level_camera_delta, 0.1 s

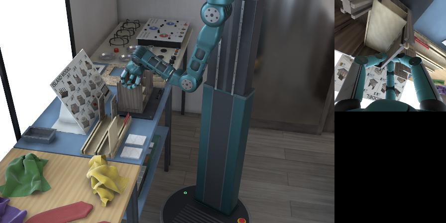R -188 945 1714, -38 92 9, -20 1 -98, 12, tips 0 -19 152, 10 6 151, -10 6 151. Base. Camera 1120, 1 54 84, 100 -1 0

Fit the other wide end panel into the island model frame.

R500500500500500500513t500499500i507504502m492505501
